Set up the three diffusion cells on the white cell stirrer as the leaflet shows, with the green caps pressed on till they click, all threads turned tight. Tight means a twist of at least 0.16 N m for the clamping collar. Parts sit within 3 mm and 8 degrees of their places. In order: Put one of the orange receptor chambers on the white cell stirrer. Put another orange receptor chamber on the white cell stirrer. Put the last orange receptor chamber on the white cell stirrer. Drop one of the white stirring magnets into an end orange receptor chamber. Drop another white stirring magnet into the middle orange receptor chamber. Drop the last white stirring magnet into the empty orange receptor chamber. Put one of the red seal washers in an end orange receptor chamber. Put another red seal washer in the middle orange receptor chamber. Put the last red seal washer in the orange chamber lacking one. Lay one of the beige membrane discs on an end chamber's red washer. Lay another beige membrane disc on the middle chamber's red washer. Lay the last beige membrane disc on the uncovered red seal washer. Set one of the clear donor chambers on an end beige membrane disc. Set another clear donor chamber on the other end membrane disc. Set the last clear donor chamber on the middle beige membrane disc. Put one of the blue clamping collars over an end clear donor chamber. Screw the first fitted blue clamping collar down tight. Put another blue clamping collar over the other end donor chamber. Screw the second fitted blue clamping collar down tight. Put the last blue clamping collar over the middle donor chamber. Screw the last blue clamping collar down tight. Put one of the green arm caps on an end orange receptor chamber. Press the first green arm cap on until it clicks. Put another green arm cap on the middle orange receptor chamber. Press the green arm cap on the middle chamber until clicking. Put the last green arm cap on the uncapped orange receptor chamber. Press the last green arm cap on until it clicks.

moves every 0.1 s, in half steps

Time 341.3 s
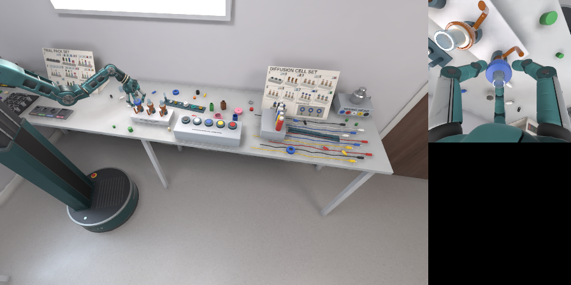C552 R363718501499600499402499481052t500466653i530517652m471517652e295671458

R503500499501466498500
hold
R500500500
Rt500502500i499499500m501500500
R498500499500502500500t500505500i496498500m504498500
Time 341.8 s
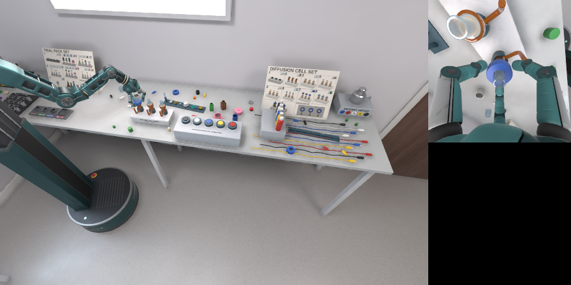C552 R363718501500600500406500466052t500466653i530517652m470517652e295672456

R499500497500508500500t500505500
R498500499499540502500t500505500i496498500m504498500
R500500500499578502500t500501500i499500500m500500501
R499500502500604500500t500505498i495497498m504498499
R499502502500612500500t500509497i489494496m509495497
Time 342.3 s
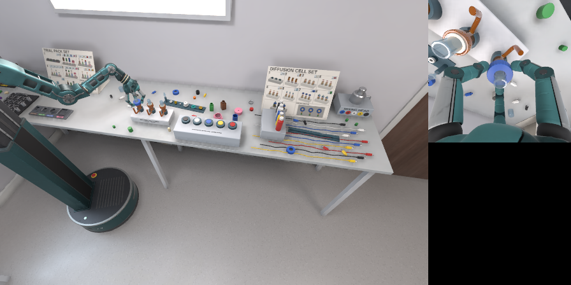C552 R363718501499600500401499513046t500469653i527516653m473516653e296669461

R499502502498612499500t500511496i486492495m513493495
R499500502498610499500
R501500503500612500500i488493495
R502500501500610500500
R500500500499602502500
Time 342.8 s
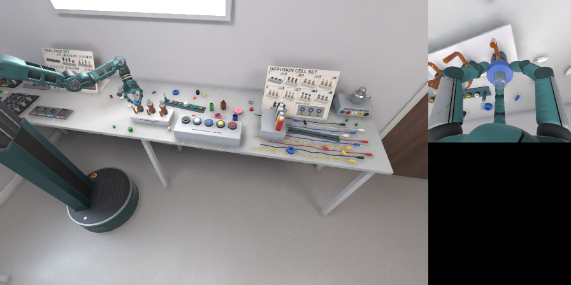C552 R363719501500600501457500590043t500470652i526515652m474515652e307656473

R500500500499590502500
R500498500500578500500
R499498497500548500500
hold
hold
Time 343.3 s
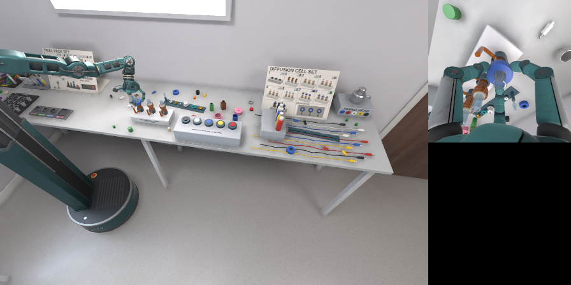C552 R363718501500600500509500600043t500470652i526515652m474515652e316642478

hold
hold
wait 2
R498498499
hold
hold
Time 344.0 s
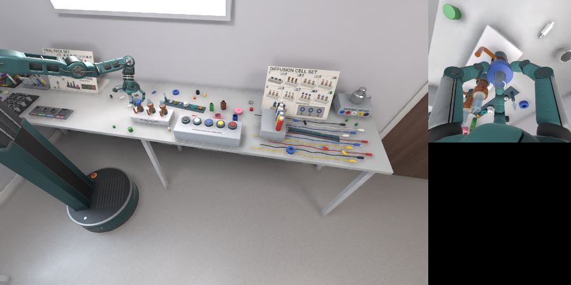C552 R363718501500600500509500600043t500470652i526515652m474515652e316642477

R498498499500498500500t500507498i492495497m508495497
R498498499500496500500t500502499i498498499m502499499
R498498499499496502500t500499500i501500500m499500500
R498500499497496501500t500499500m499501500
R500500500500496500500t500498500i501501500m499501500
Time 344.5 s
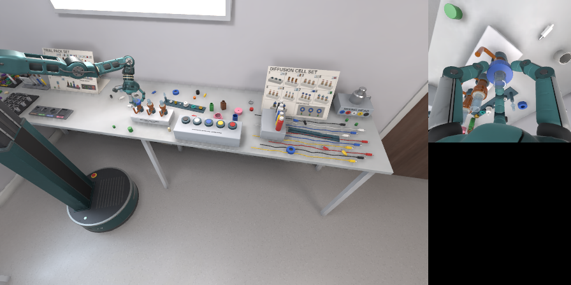C552 R363718501499600500506500600047t500469653i528516652m472516652e316642478

R500500500500488500500t500498500i502501500m498501500
R500500500500456500500t500498500i502501500m498501500
R500500500500420500500
R498500499500398500500t500499500
R498500499501392498500t500499500
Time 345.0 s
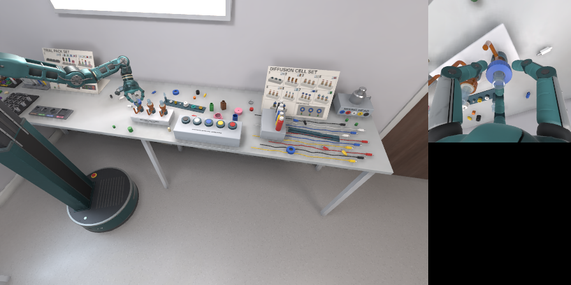C552 R363718501499600500459500591052t500466653i530517652m470517652e308655473

R498500499501390498500
R499500497500390500500
R501500498500392500500
R501500498500392500500
R500500500500390500500
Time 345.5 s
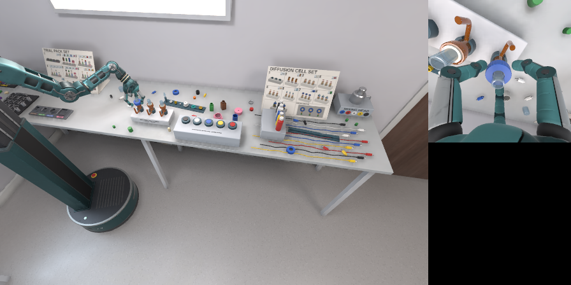C552 R363718501499600500401499517052t500465653i530517652m470517652e296669461

R500500500501396498500
R501500498501430498500
R501498498501470498500
hold
hold
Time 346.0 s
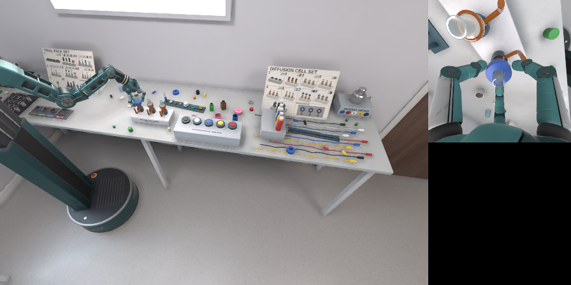C552 R363718501501600500406500466052t500465653i530517652m470517652e294672456

hold
hold
R499502497499502502500t500506500i496497500m504498500
R499502497499512502500
R500500500500548500500t500506500i496497500m504498500
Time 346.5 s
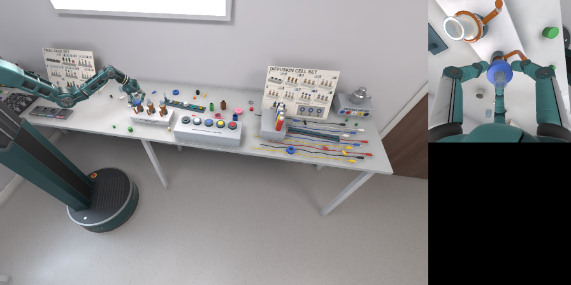C552 R363718501500600500405500469046t500469653i527516653m472516652e295672456

R499500502500586500500t500502500i499499500m501500500
R499500502500606500500t500505498i494497498m505497498
R499500502500612500500t500509496i489494495m510494496
R501500503500612500500t500511495i486492494m512493495
R501500503498612499500t500510496
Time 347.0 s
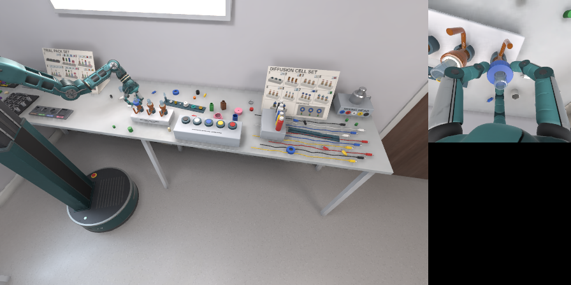C552 R363719501499600501416499554043t500471652i526515652m474515652e300665466

R502498501498610499500
R500498500500610500500m511494496
R501498498500602500500
R501498498499594502500
R501498498499572502500
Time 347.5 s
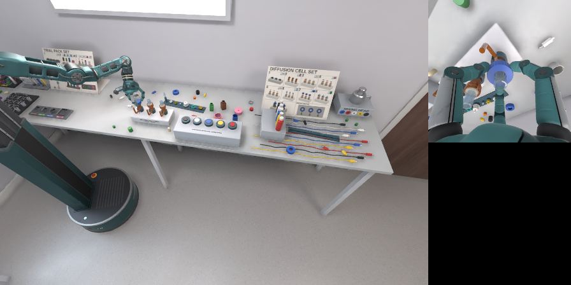C552 R363719501500600501492499600043t500471652i526515652m474515651e313648476

R499498497499538502500
hold
hold
hold
R498498499498498499500t500505498i494496498m506497498
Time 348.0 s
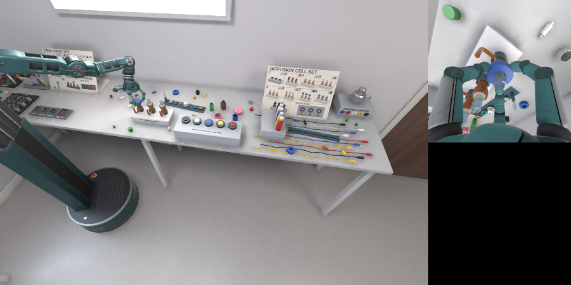C552 R363719501499600500509500600043t500471652i526515652m474515651e317641478

R498498499498496499500t500499500i499500500m501500500
R498498499500494500500i501500500m499500500
R498500499500494500500t500499500i501501500m499501500
R500500500500496500500t500498500i502501500m498501500
R500500500500488500500
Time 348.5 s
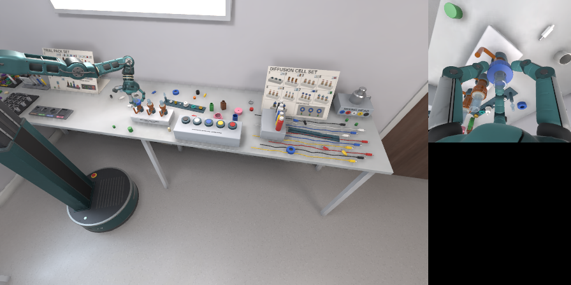C552 R363718501500600500505500600047t500469652i528516652m472516652e316643477

R502500501500456500500
R500502500500420500500
R498500499500398500500t500499500
R497498498500392500500m501500500
R498498499500390500500t500499500i501500500m499500500
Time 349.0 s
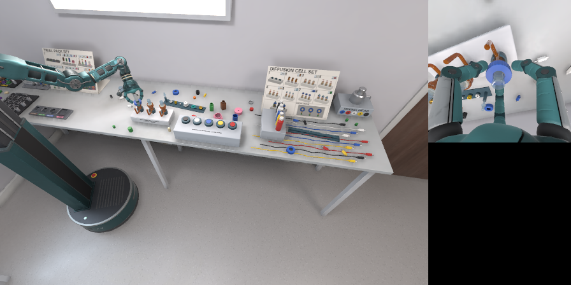C552 R363718501499600500441499581050t500467652i529517652m471517652e305659471

R498500499500392500500t500499500
R501502498501390498500
R501500498501392498500
R501500498500392500500
R500500500500396500500
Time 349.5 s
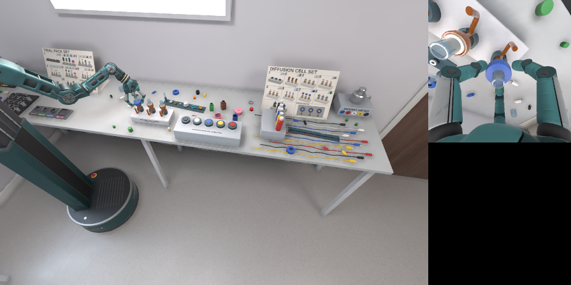C552 R363718501499600500400499497052t500466652i530517652m470517652e295670459

R501500498501430498500
R501500498501470498500
hold
R500500500
Rt500502500i498499500m501500501
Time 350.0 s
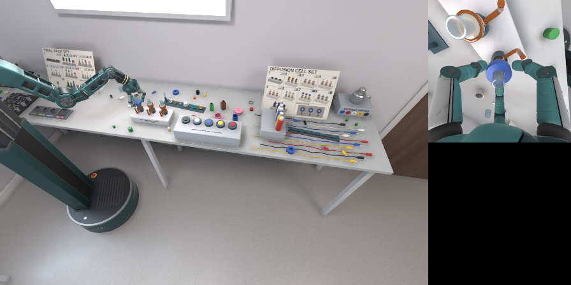C552 R363718501500600500406500466052t500466652i530517652m470517652e294672456

R500500500500502500500t500505500i496498500m503498501
R500500500500510500500i496498500m504498500
R498500499499544502500t500505500i496498500m505497500
R498500499501582503500t500501500i499499500m501499500
R499500502500606500500t500504498i494497498m506497498
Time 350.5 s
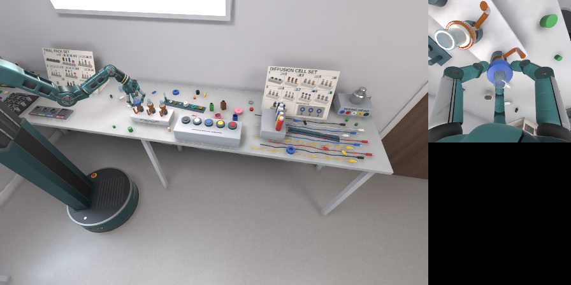C552 R363718501499600500400499495046t500469653i527516653m473516653e295671459

R499502502498610499500t500508497i489494496m510494496
R499502502498612499500t500511496i487492494m513493494
R500500500500612500500m512493495
R502500501500612500500
R502500501499610502500i488493496
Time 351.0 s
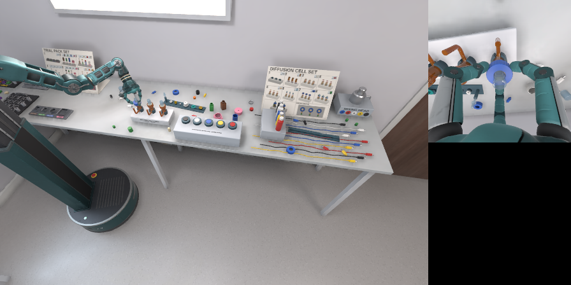C552 R363719501500600501441499581043t500470652i526515652m474515652e304660470

R500498500499602502500
R500498500500594500500
R500498500498574499500
R499498497497540501500
hold
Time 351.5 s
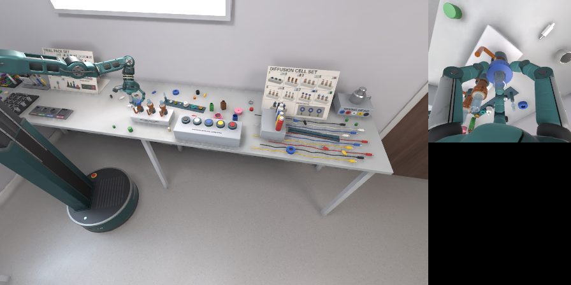C552 R363719501500600500508500600043t500470652i526515652m474515652e316642478

hold
R498500499500500500500
hold
hold
R498500499500498500500t500506498i493496497m506496498
R498498499500496500500t500501500i499500500m501500500
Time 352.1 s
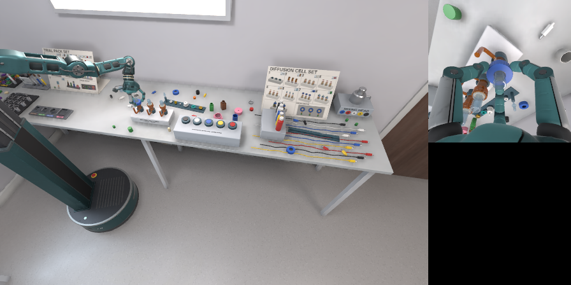C552 R363719501500600500508500600044t500470652i526515652m474515652e316642478

R498498499500496500500t500499500i501500500m499500500
R500498500500496500500t500498500i501501500m499501500
R500500500500494500500t500498500i502501500m499501500
R500500500500488500500t500498500m498501500
R500500500500456500500
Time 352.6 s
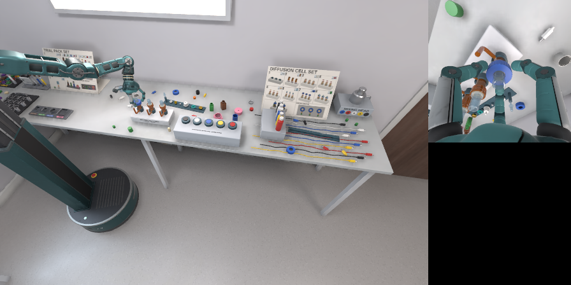C552 R363718501500600500500500600050t500467653i529517653m471517652e315644477

R500500500500420500500
R498502499500398500500i501501500
R498500499500392500500
R498500499500390500500t500499500
R499500497500392500500
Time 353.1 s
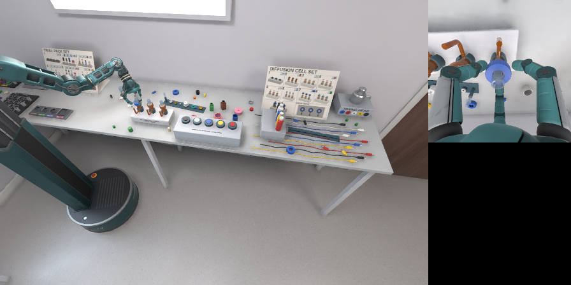C552 R363719501499600500421499561052t500465653i530517653m471517652e302662469

R501500498500392500500m499500500
R501500498501390498500
R500500500503390499500
R499500497502396501500
R501498498501430498500
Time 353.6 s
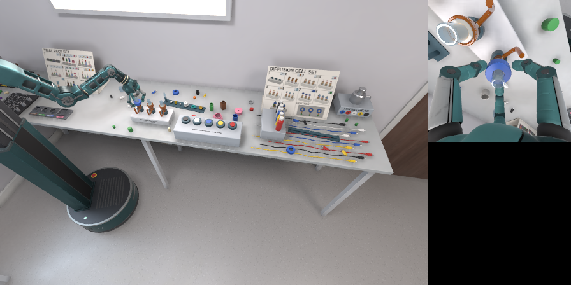C552 R363718501499600500404499472053t500465653i530517653m470517652e295671457

R501500498501470498500
hold
hold
R500500500
hold
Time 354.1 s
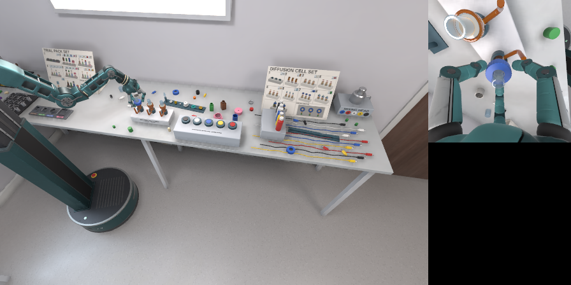C552 R363718501500600500406500466053t500465653i530517653m470517652e294672456

R500500500500502500500t500505500i495497500m504498500
R500500500500504500500
R500500500500524500500t500505500i495497500m504498500
R500500500499562502500t500501500i499500500m504498500
R500500500499596502500t500504499i495497498m504498499
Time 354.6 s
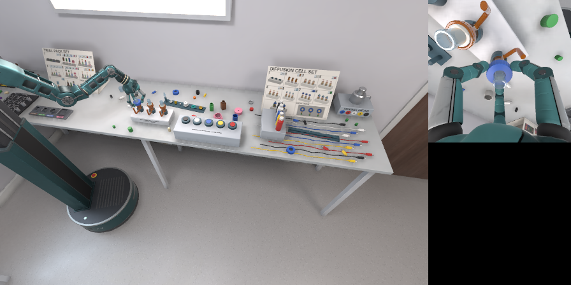C552 R363718501499600500400499495045t500469653i527515653m473515653e295671458

R499500502498610499500t500508497i490494496m508495497
R499500502498612499500t500511496i486492494m512493495
R499500502498612499500
R500500500500612500500
R500500500500612500500
